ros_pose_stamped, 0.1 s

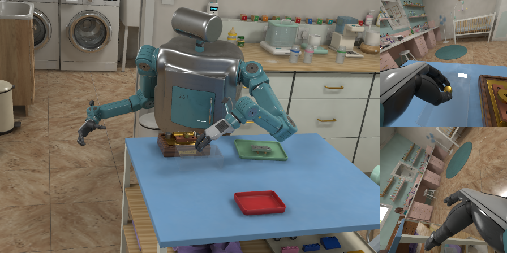R 299 -418 717, 64 76 11, 73 -55 -41, 96, tips 15 -12 123, 21 106 124, 4 106 125. L 577 133 892, -20 -46 -86, -92 39 0, 13, tips 15 -33 124, 24 -62 126, 6 -59 125. Base. Camera 2238 413 1680, -90 -18 -39, -23 97 9
right_pose: {position: {x: 0.2993, y: -0.4182, z: 0.7173}, orientation: {x: -0.651, y: -0.149, z: -0.592, w: 0.450}}
right_gripper: {position: 0.0960}
right_thumb: {thumb_x: 0.0150, thumb_y: -0.0120, thumb_z: 0.1231}
right_index: {index_x: 0.0212, index_y: 0.1056, index_z: 0.1243}
right_middle: {middle_x: 0.0040, middle_y: 0.1063, middle_z: 0.1253}
left_pose: {position: {x: 0.5771, y: 0.1328, z: 0.8925}, orientation: {x: 0.534, y: -0.804, z: 0.142, w: 0.219}}
left_gripper: {position: 0.0127}
left_thumb: {thumb_x: 0.0145, thumb_y: -0.0328, thumb_z: 0.1244}
left_index: {index_x: 0.0243, index_y: -0.0616, index_z: 0.1260}
left_middle: {middle_x: 0.0058, middle_y: -0.0594, middle_z: 0.1249}
base: {forward: 0.0000, left: 0.0000, turn_left: 0.000}

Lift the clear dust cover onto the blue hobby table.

right_pose: {position: {x: 0.2994, y: -0.4181, z: 0.7174}, orientation: {x: -0.651, y: -0.149, z: -0.593, w: 0.450}}
left_pose: {position: {x: 0.5772, y: 0.1323, z: 0.8813}, orientation: {x: 0.534, y: -0.804, z: 0.143, w: 0.218}}
left_gripper: {position: 0.0000}
left_thumb: {thumb_x: 0.0166, thumb_y: -0.0449, thumb_z: 0.1206}
left_index: {index_x: 0.0226, index_y: -0.0544, index_z: 0.1236}
left_middle: {middle_x: 0.0057, middle_y: -0.0549, middle_z: 0.1230}
base: {forward: 0.0002, left: 0.0001, turn_left: 0.000}
